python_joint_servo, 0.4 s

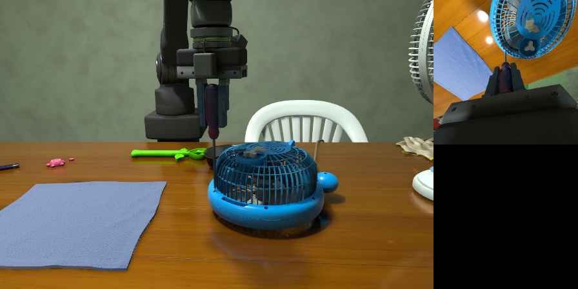R joints -18 50 55 0 74 32, 665 215 190, 0 0 -100, 24 97 0, 23. Camera 1200 269 297, -96 -9 -27, -9 100 -2
arm.servo_j([-0.321, 0.879, 0.968, -0.001, 1.297, 0.560])
arm.gripper.move(0.023)

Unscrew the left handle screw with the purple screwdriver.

arm.servo_j([-0.320, 0.882, 0.963, 0.002, 1.300, 1.508])
arm.gripper.move(0.013)
